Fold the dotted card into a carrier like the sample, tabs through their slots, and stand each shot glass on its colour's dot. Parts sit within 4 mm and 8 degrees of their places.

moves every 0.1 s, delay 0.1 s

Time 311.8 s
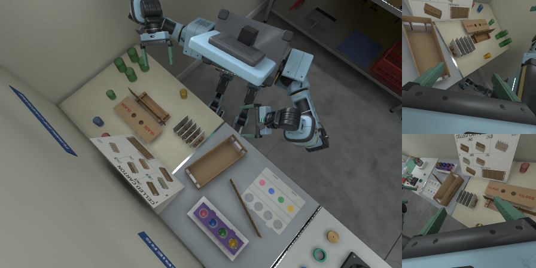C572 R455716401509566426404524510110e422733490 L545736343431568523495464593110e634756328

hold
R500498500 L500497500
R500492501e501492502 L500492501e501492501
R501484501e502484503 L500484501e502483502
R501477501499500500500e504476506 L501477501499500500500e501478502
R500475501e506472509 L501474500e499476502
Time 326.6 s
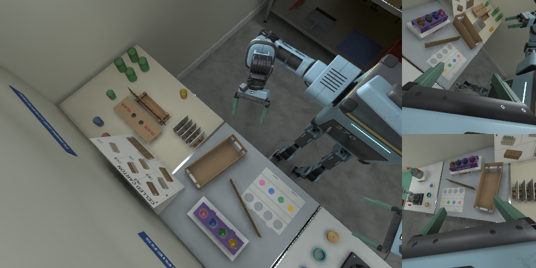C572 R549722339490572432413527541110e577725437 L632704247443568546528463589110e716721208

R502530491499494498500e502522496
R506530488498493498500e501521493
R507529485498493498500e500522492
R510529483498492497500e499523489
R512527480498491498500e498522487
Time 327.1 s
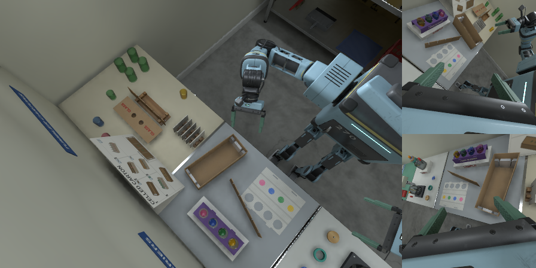C572 R551737333500571429410531530110e577734434 L632704247443568546528463589110e716721208

R515526478497490499500e498522486
R518526477497489499500e497520484
R520524475497489499500e496520483
R522521474497488499500e495518480
R525520473497487500500e495518480
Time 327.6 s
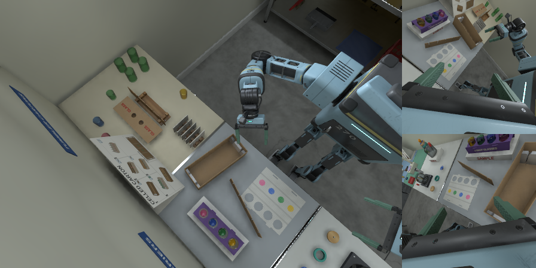C572 R562751319518567428406534508110e575748424 L632704247443568546528463589110e716721208

R526517473497487501500e495516479
R528516473497487501500e495515479
R529514473496487501500e495513478
R531513474497487501500e495512478
R532511476497487502500e494510478
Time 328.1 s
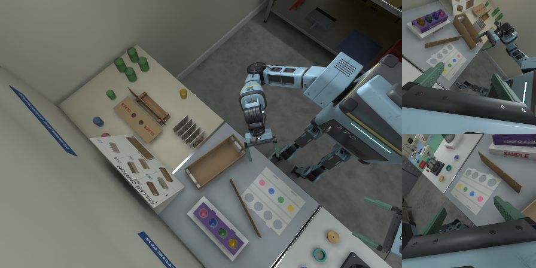C572 R575759306533563430407532485110e573754415 L632704247443568546528463589110e716721208

R531509478497487502500e494508479
R532509480497487502500e495507479
R531508481497487503500e495505479
R531508483497488503500e495504480
R529507485497488503500e495503480
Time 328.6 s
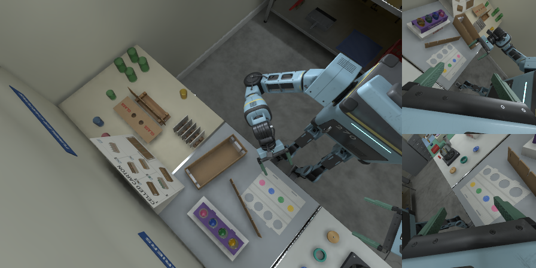C572 R593764294546562436412526461110e570758403 L632704247443568546528463589110e716721208

R528506487497489503500e495502481
R527505489498489503500e495501482
R525505491498490503500e496500483
R523505492498491503500e496500485
R521505494498491503500e497500486
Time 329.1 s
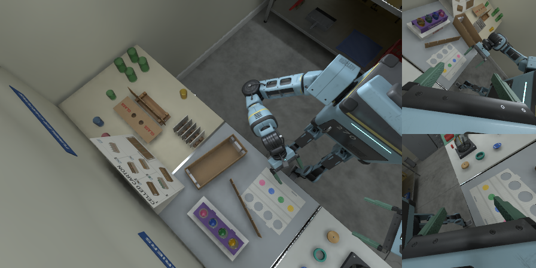C572 R607767288555562444420519443110e567759392 L632704247443568546528463589110e716721208

R519504495498492503500e497499487
R517504496499493502500e497498489
R515504498499494502500e497499490
R512503498499495502500e498499491
R510503499499495502500e499499493
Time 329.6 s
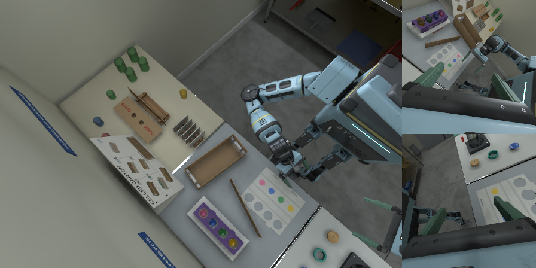C572 R617770286559563450427514433110e566759386 L632704247443568546528463589110e716721208

R507502499e499498494
R505502499500498501500e499499496
hold
R501500500500499500500
hold
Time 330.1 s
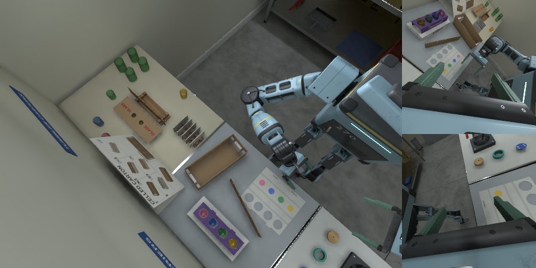C572 R620771286560564452430512429110e565758383 L632704247443568546528463589110e716721208

hold
R500502500500500500460 L499507500499501501460
R500504500500500500460 L498517499499502502460
R500508500500500500460 L496531498498503503460
R500511500500500500460 L495541498497503504460
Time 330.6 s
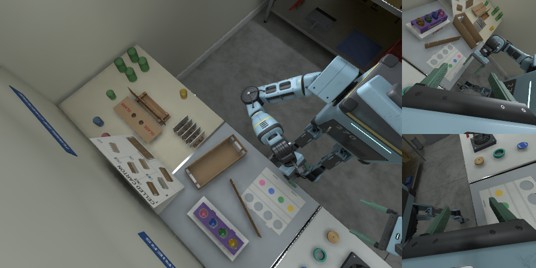C572 R620772286560564452431512429083e566759383 L632709247443568546530465589087e717723209

R500513500500500500460 L494547498496504505460
R500513500500500500460 L493549498496505505460
R500514500500500500460 L493550498496505505465
R500514500500500500467 L494550498496504505500
R500513500 L494549498496504505500
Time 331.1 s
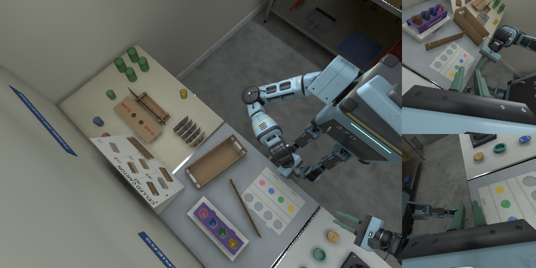C572 R620779286561564452431512429011e567761385 L628735246441566546540474588017e725738212

R501513500 L494550498496504505500
R501513500 L494550498496505505500
R500513500 L494550498496505505500
R500513500 L493550498496504505500
R500514500 L493550498496504505500
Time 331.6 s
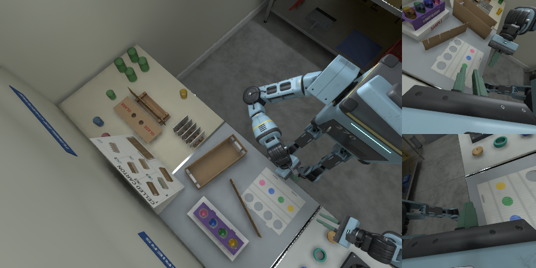C572 R620787286560564452431512429000e570764386 L625764245438563547551486585016e732754219

R500514500 L494550499496505505500
R500513500 L494549498496505505500
R500513500 L494548498496504505500
R500512500 L495545499496504504500
R500509500 L496535500497503503500
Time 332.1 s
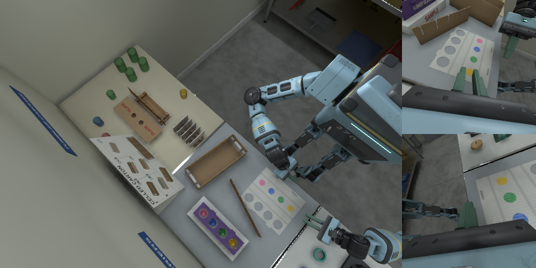C572 R620793286560564452431512429000e571766387 L622788244437561548558496581016e733762225

R500506500 L497522499498502502500
L499510499
hold
hold
L500500500
R501501499 L499501500
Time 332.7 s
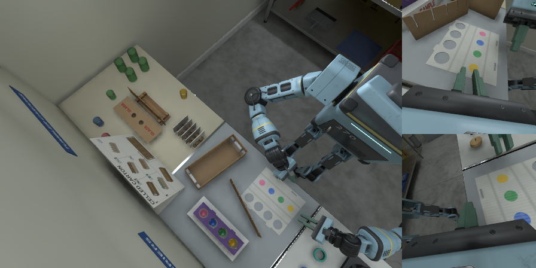C572 R620795286560564452431512429000e572766388 L621796244437560548560500580016e732766228

R507503492 L498505503
R514507484 L496511506
R522511475 L494517509
R528513468 L493520511
R530513467 L494519509
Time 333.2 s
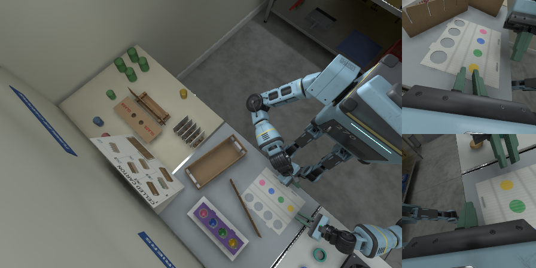C572 R627799278561564452431513429000e575770381 L619801247437560549560500580016e730768230

R527513470 L497516505
R518512480 L499512502
R510510489500499500500 L500510501
R504508496 L500510501
R501506498 L501512501
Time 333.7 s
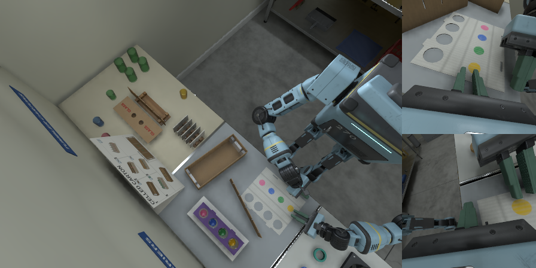C572 R638805266561564453432512428000e583776367 L617807249436559548560500580016e729771232

hold
hold
hold
R494502494 L502514500
R489501491
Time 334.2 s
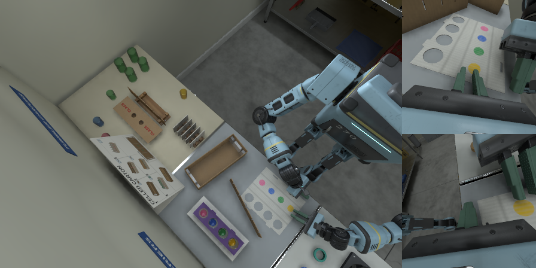C572 R638806266561563453432513428000e583776366 L617807249435558549560500580016e729771233

R489501491
hold
L503515500
hold
R497500497
R497496497
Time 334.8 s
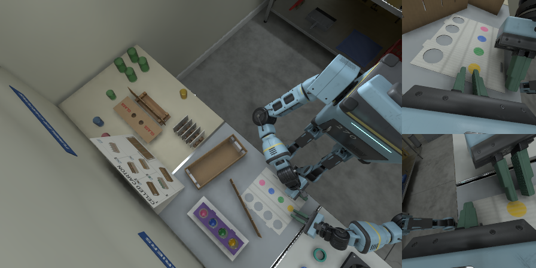C572 R636806264562563453432513428000e583776365 L617807249435558549560501580016e729771233

R496491496
R495487495
R493486494
R491485492
R489485490
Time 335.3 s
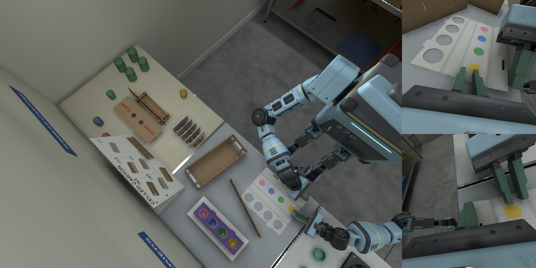C572 R635802264562564454432513428000e582775363 L617807249435558549560501580016e729771233

R487487487
R485489485
R483493483
R482498482
R481504482
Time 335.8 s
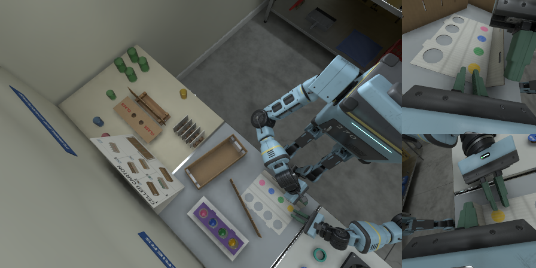C572 R629795258562563453432513428000e579771359 L617807249435558549560501580016e729771233

R483506484
R488498489498501503500
R490489492496501505500
R483486485498501509500
R474490475501500512500
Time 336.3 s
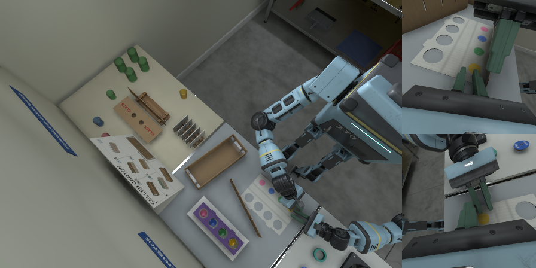C572 R622793251556566451431506428000e578768353 L617807249435558549560501580016e729771233

R467496465504500514500
R463501461506500515500
R464504462507500515500
R468506466508501515500
R474509472509501516500
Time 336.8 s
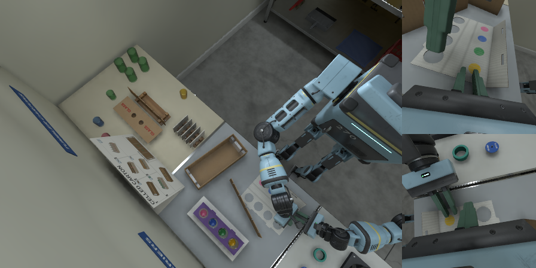C572 R604793232536584459431495428000e579753331 L617807249435558549560501580016e729771233

R480511476510501516500
R483512479511502516500
R484513481510502515500
R486516483508501512500
R489520487506501509500
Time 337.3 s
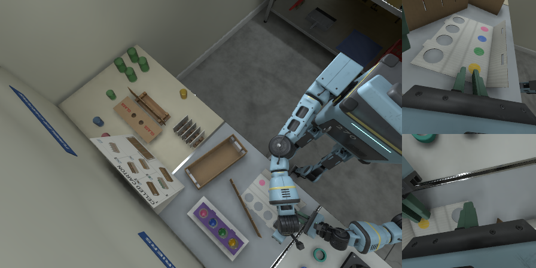C572 R596799222513596473431489428000e589742315 L617807249435558549560501580016e729771233

R493520493
R497518497
R498513499
R499508499
hold
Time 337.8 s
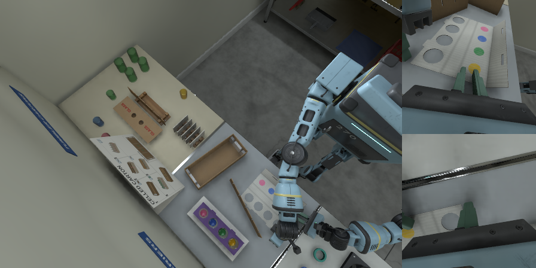C572 R593807219507597477431488428000e601739307 L617807249435558549560501580016e729771233

hold
R504502503
R507501507
R505501506
R502501503
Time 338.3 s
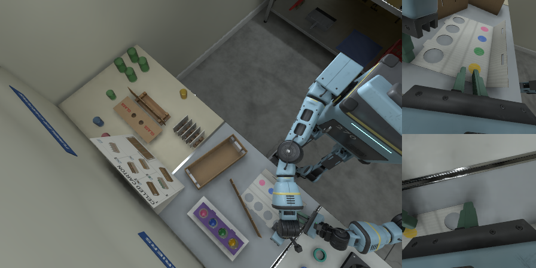C572 R595807221507597476431487428000e597742309 L617807249435558549560501580016e729771233

R502501502501500500500
hold
L503515501
hold
R502501502
R503501503
hold
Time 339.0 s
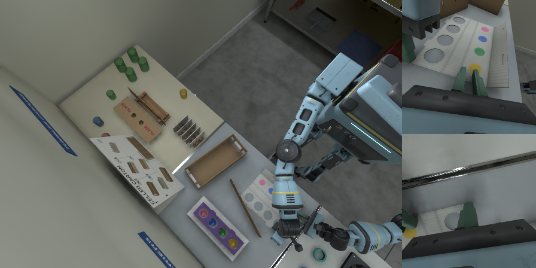C572 R595807221506597476431486429000e596742310 L617807249435558549560501580016e728771233

hold
hold
R503495502
R504490502
R504486503
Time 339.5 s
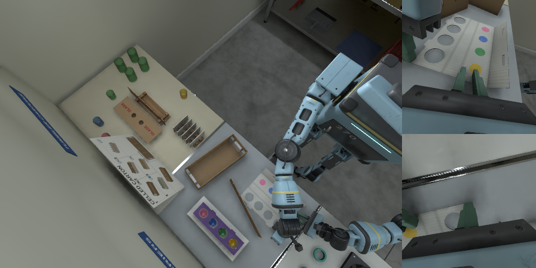C572 R595806221506597476431486429000e595742311 L617807249435558549560501580016e728771233

R505486503500500498500
R506486504497499494500
R507485505493498490500
R508483507491498488500
R509481509490498487500
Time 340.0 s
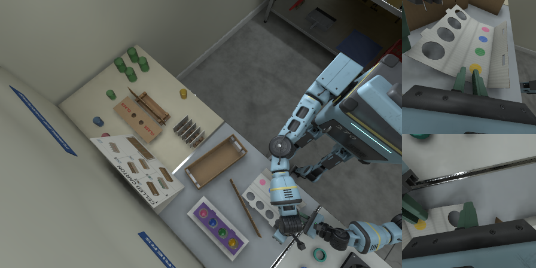C572 R596798223512595470431486429000e588743316 L617807249435558549560501580016e728771233

R511481510490498487500
R512483512491498488500
R513486513491497488500e490519526
R514490514491497488500
R516493515491497488500
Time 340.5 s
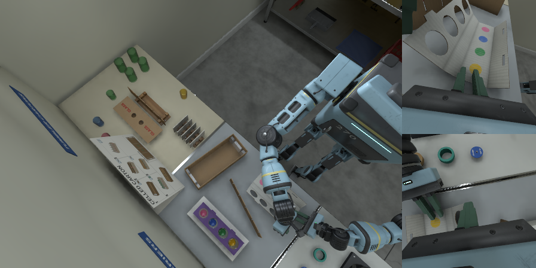C572 R601787228532583453431486429000e578750330 L617807249435558549560501580016e728771233

R518495517491497488500
R520499518491497489500
R521503518493498491500
R521506517497498494500
R519505515
